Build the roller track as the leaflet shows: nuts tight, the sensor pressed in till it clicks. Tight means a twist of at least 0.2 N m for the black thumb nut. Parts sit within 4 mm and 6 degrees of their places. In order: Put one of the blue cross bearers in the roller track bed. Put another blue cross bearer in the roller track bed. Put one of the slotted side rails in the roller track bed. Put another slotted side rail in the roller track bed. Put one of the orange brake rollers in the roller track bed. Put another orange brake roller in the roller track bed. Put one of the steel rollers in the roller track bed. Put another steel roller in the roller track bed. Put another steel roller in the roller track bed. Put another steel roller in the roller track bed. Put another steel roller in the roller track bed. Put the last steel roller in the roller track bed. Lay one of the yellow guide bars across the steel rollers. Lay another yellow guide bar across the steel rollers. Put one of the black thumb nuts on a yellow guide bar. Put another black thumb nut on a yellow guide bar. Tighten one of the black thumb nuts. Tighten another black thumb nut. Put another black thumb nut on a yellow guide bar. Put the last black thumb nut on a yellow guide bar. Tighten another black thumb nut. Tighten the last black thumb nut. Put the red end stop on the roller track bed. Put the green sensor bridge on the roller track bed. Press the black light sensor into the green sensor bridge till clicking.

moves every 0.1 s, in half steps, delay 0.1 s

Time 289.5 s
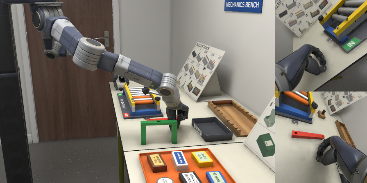C517 R536630550500600500545500589021t515528625i523564625m506564626r490540566l479539559e458547514 L472630703500600500400500498022t515476625i524437625m506439625r490459566l478461559e369573717

Rt500503499i500500499m500498499 Lt500493500i500504500m500505500
Rt501511497i500497498m500494498r500501499l500501499 Lt500498499i500504500m500500499
R497498500t502519495i499494498m500491497r500500497l500501498 L497502500t500492498i499501499m500502498
R495482504t502522493i499491497m500490496l501500497e498482491 L497490500t501484496i499504498m500506497r500500498l501500498
R489460508500498500500t501517495i499492498m500492497r500500497l501501497 L499470498t502477493i498507497m499509496r500500497
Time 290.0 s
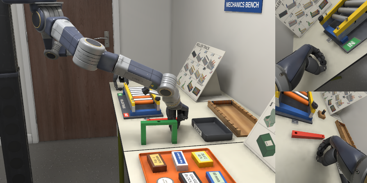C517 R536630550500600500545500589018t515530624i524563625m506563625r490540564l479539558e458546513 L472630703500600500400500498019t515474625i524439625m506441625r490459566l478461559e368573717

R469446525500488500500t501512497i499493498m499493497r500500497 L501444494i498510497m499510496l501499497
R446442545500478500500l500500498 L501430484500502500500t501486496i499507498m499507497r500500497e515478524
R430450560500472500500r500500497l500500498 L507434460500506500500i499508498r500500497l501499498e531480522
R423462567500470500500t501515496i498493498m500492497l500500498 L517444435500508500500l500500498
R422470570501468502500t501517495i498492498r499500497l500501498e494476489 L522456422500510500500r500500497l500500498
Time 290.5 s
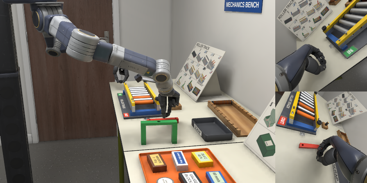C517 R523617561500600500528500596018t515530624i524563625m506563625r491540560l479540554e452537506 L473615696500600500400500501017t515472624i524438625m506441625r490460561l479460555e374569721

R422472570501468502500t501519494i498491497m500491496r499501497l500501498e500474493 L522466419500510500500
R421472571501468502500e502476496 L521472424500510500500r500499497l500499498
R420472570501468502500i499490497l500501499e510480503 L517478432500510500500
R424474566500470500500r500501499l500501499e511484504 L509494456
R433478560500472500500e517486510 L503508480r500499498l500499498
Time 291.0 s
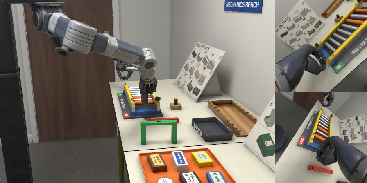C517 R502609580500600500498500600017t515530624i524563625m506563625r490541557l478541552e453530505 L480607676500600500401500510017t515472624i524439626m506441625r490459558l479459552e388569720

R451490544501480502500 L498508494
R470504527501488502500r500502499 L499504498
R487508512 Li499508497r499499499
hold
L497498500
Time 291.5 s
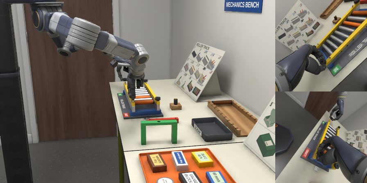C517 R493608589500600500485500599017t515530624i524562625m506563625r490543556l478542551e456530506 L480609674500600500401500510017t515472624i524439625m506442625r490458556l478458551e388570719

R497498500
hold
hold
hold
R498500497 L500502503500502500500
R498502494 L501504504t501485496i498509497m500508497
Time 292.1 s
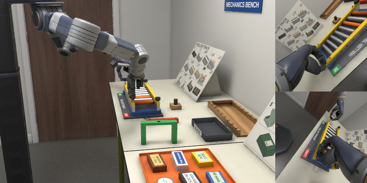C517 R493608589500600500485500599017t515530624i524562625m506563625r490543556l478542551e455530506 L480608674500600500401500510017t515472624i524439625m506442625r490457556l478458551e388570719

L500504503t501484496
R497502500 L500504500
R497504500 L498504501
R497504500 L498504501t501486496i499508497m500506497
hold
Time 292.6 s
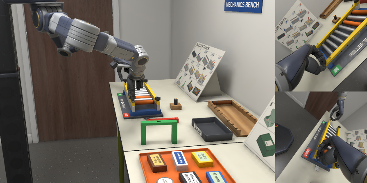C517 R492609588500600500485500599017t515530624i524562625m506563625r490543556l478542551e455531506 L480610675500600500401500511017t515472624i524439625m506442625r490457556l478458551e388570719

R498502501 L497502500
R498502501 L497502500
R497502500 L497504500
R497504500
L497502500t502484496m500507497
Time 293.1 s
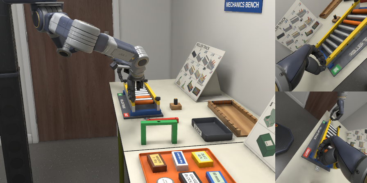C517 R492610588500600500485500599017t515530624i524562625m506563625r490543556l478542551e455532506 L481611675500600500401500511017t514473624i524440625m506442625r490457556l478458551e388570719

Lt502485497i498507498
R497498500 Lt502484496
Lt503482495i498508497m499508497
Lt503480494i498510497
Lt503479494m499509496
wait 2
R498498501500516500500 L497500500500516500500
R498500501500534500500e489482488 L494500499500536500500
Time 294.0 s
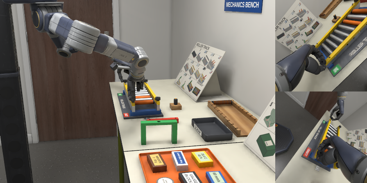C517 R492611588499600500487500599017t515530624i524562625m506563625r490543556l478542551e454532506 L481611675500600500401500513016t515472624i523440625m506442625r490457556l478458551e388569720

R498498501499548498500 L494502499500558500500
R500498500499556498500 L494502499500572500500t502482495m500508497
R500500500500548500500e508448501 L496500501500562500500t502481494i499512496m500509496
R500500500500536500500 L496500501500546500500
R499500498499530498500e531432525 L496502501498540501500
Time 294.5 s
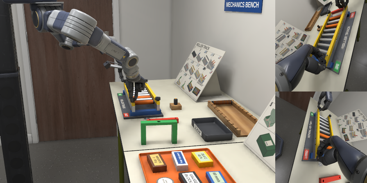C517 R493611588499600500530500595017t515531624i524562625m506563625r490543556l478542551e455519505 L480611675501600500421500561016t516472624i524439625m507442625r490457556l478458551e392559727

R499500498499530498500 L496502501498538501500
R499498498500526500500t500518494i497490496m500491497e527450530 L496500501500540500500
R497500500501522502500 L496500501500544500500
R497500500500522500500 L496500501501544502500
R499498498500520500500 L496500501501546502500e540486493
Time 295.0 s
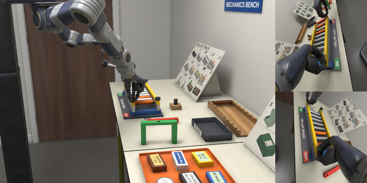C517 R492611588499600500552500585017t514531624i523562625m506563625r490543556l478542551e456515506 L480611674501600499450501587016t516471624i525439625m507441625r490457556l478458551e399557726

R499496498500514500500 L496500501500560500500
R500494500 L497500502500574500500
R500494500 L495500504500566500500
L495500504500546500500e547480483
L498498504503524500500
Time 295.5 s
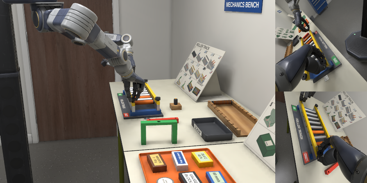C517 R492611588499600500559500581017t514531624i523563625m506563625r490543556l478542551e453520504 L480611674500600499504501600016t516471624i525439625m507442625r490457556l478458551e412553721

L496494505503508500500
hold
L496496505500500500500
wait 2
Rt501510497i499494498m500495498 Lt500490498i498507498m499506498
Rt500501500i500499500m500499500 Lt500499500i500501500m500501500
Rt500499500i500501500m500501500 L498494504t500501500i500499500m500499500
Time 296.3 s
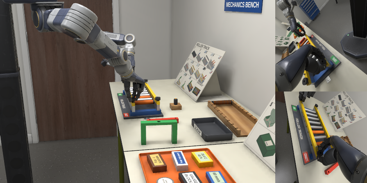C517 R492611588499600500559500581018t514530624i523563625m506563625r490543556l478542551e453520503 L480611674500600499511501599017t516472625i525438626m506441626r490457556l478458551e414552721

R500494500t500498500i500502500m500503500 Lt500502500i500498500m501497500
Rt500497500i500503500m500504500 L497498502t500504499i500497499m500497499
Rt500493500i500507500m500507500r500499502l500499501 Lt500507500i500493499m500491499r500501502l500501501
R496498501t500488500i500512500m500511500r500498504l500498504 Lt500512500i500485499m500482498r500501504l500502504
Ri500510500r500497505l501497504 Lt499508500i499488500m500484499l501503504
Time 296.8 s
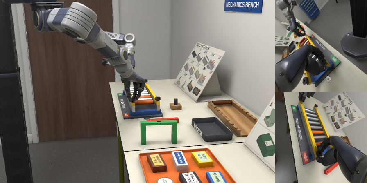C517 R493610588499600500559500581030t514524624i524569625m506570626r490542557l478541551e453519504 L480610675500600500511500599030t516477624i525431625m507433625r490458557l478459551e414551721

Rt501494500r500499506l501499505 Li499494500m500492500r500501506l501501505
Lm500496501
Rr500500504l500500503 Lr500500504l500500503
Lm499497501r500500502
R498498501r500500502l500500502 L497498500m499496502r500500502l500500502
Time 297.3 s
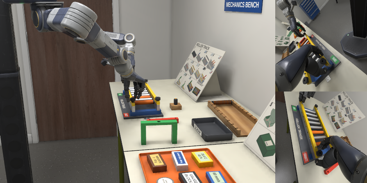C517 R493610588499600500559500581046t515516624i524577625m506577626r490541564l479539558e453519504 L480610675500600500511500599045t515484624i524422625m507424624r490459564l478461557e414551721

R498494501 L497494500
R500492503r500500501 L498492497m500496502
R502492506 L498494491l501500501
R504496509 L496498488m500499500r500501501
R506506511 L495504486m500502499
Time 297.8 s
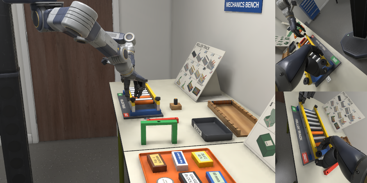C517 R493609589499600500559500581046t515516624i524577625m506577626r490540566l478539559e454518504 L480609673500600500511500599047t515484624i524422625m506420626r490459565l479461559e414551721

R506510511 L496508488
R504506509 L496508488
R501502514499500498500 L502504486
R492500526 L516500481500496500500
R492500536 L521500474500494500500t500496500
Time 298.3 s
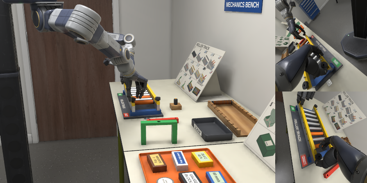C517 R495610592500600499559501581050t514512624i524577625m506577626r490540566l478539559e456523506 L481610670500600500510500599051t516488624i524422625m506422625r490460566l479461560e416552719

R507500537t502507500 L511500464500494500500t499493500
R525500527t501509500 L494500465499494498500t500491500e502502499
R534498509t498510499 L475498473499494498500t502490500
R532498489t496508499e520470517 L464498489500494500500t504492500
R523498471t494503499e507460502 L462498506498494501500t507495500
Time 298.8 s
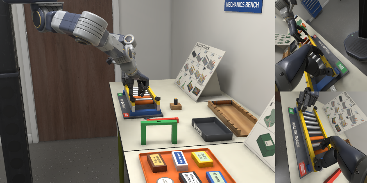C517 R499610599500600500559501581042t519520624i524577625m506577626r490540566l478539559e462523511 L480611663500600500505500600043t510481624i524422625m506422625r490460566l479461560e414553720

R504498465t496500500e494472492 L471500524500492500500t507500500
R485500466t496496500 L489500536500492500500t504503500
R469500478t499495501 L509500536500494500500t502506501
R462502496t501491501 L527500527500494500500t498507501
R464502515t504491501 L536500511500494500500t495509501
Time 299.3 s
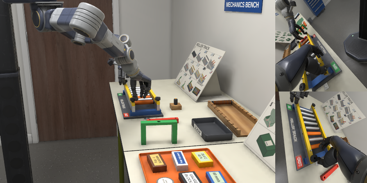C517 R498610591500600499559500581040t510522623i524577625m506577626r490540566l478539559e457521506 L477611669500600500499500600039t523477624i524422625m506422625r490460566l479461560e410554722

R475500533t507493501 L538500494499494498500t491509501
R495498541t510499501 L533500478500494497500t489505500
R516498538t508504501 L515500464499494498500t489496500
R528498521t505508500 L494498462499494498500t490489499
R533498501t500510500 L473496467500494500500t494486499e484504509
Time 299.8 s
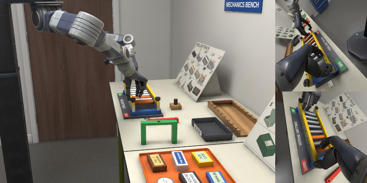C517 R496611599499600499559501581053t520509625i524577625m506577626r490540566l478539559e460526510 L484611666500600500492500600058t513495624i524422625m506422625r490460566l479461560e414554719

R528498481t496509500 L461496484500494500500t500486499e475502516
R517498465t494505500 L460498507500494500500t507489500
R497500460t492500500 L472502526500494500500t509496501
R479502466t492494500e482482483 L490502537500492500500t510503502
R465502483t495489501 L510502537500492500500t508509503
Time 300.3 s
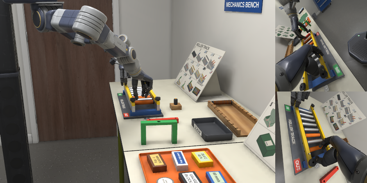C517 R501610592500600500559500581034t515528623i524577625m506577626r490540566l478539559e459520508 L477610665500600500487500599032t511470622i524422625m506422625r490460566l479461560e407555723

R458502504t499487501 L528502531500492500500t505516503
R466500525t503488501 L536504518500492500500t499521503
R483498540t507494501 L536504505502494499500t492526503
R502500543t508498501 L532504493502494499500t487528503e526490488
R522500536t507504500 L518506484502492499500t484529502
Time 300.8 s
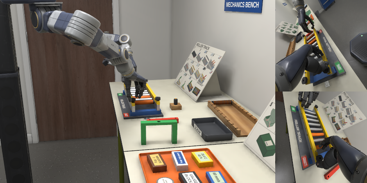C517 R494611595500600500559500581054t511508624i524577625m506577626r490540566l478539559e458527507 L483610666499600499480501598033t529471622i524422625m506422625r490460566l479461560e412554721

R534500519t504508500 L496508485502494499500t483528501
R536498498t499512500 L476506491500496497500t486523499
R528498477t495511500 L464504505499494498500t491519499
R514498462t490508500 L464504522500494500500
R493500460t490500500 L473504535501494502500t505519500
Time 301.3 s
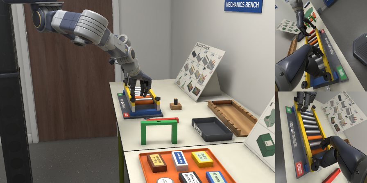C517 R501610596500600500559500581039t523523624i524577625m506577626r490540566l478539559e460522509 L481610662501600499475501597044t502481623i524422625m506422625r490460566l479461560e407556723

R471500471t491494500 L487506547501492502500t508523501e478496514
R458500494t494490501 L503506550501490502500t509528501
R456500518t498490501 L520506547503490500500t510533501
R471498534t501493500 L529508533503490500500t511540501
R491498544t505496500 L529510516501492502500t509543500
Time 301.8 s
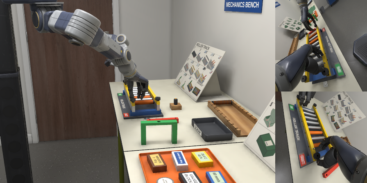C517 R494611592500600500559500581048t508515624i524577625m506577626r490540566l478539559e455526505 L483610666501600499470501595031t513468622i524422625m506422625r490460566l479461560e408555723

R509498543t507501500 L517510500501492502500t507541499
R525496531t507508501e531494525 L496508481500492500500t511528497
R534496509t502514500e527476520 L483500470499492498500t505502499
R534498482t498514500e514468509 L472498476500494500500t503488502
R524500465t495509499e503468500 L467498489500494500500t503481503
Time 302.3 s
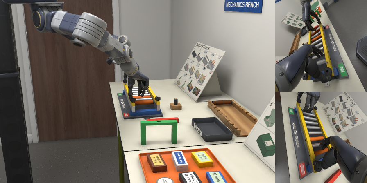C517 R499611599499600500559501581047t520515624i524577625m506577626r490540566l478539559e461524510 L484611665500600500463500593074t518511621i524422625m506422625r490460566l479461560e407556723

R503500458e488474487 L469498505500494500500t503477502
R483500463t496499500e478488481 L481498522500494500500t498479500
R467500479t497493501e474506479 L498498534500494500500t495488500
R462502499t500490502e481516484 L514498532500494500500t494495500
R463502520t503488502e493530498 L530498520500492500500t493499501
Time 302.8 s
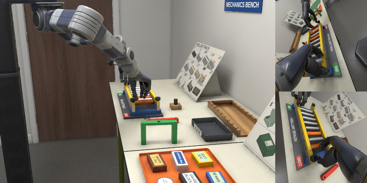C517 R498611591501600499559500581037t509526623i524577625m506577626r490540566l478539559e456523505 L480611669500600500458500591046t522484624i524422625m506422625r490460566l479461560e402556725

R472502536t509490502e504536505 L538498504499492498500t491498500
R495500544t512497501 L535500487499494498500t490493500
R517498537t511504501 L523500471500496500500t493489499
R532498519t506508500 L504500462500494500500t498489499e514494495
R536498498t501510500 L484498465500494500500t502491499
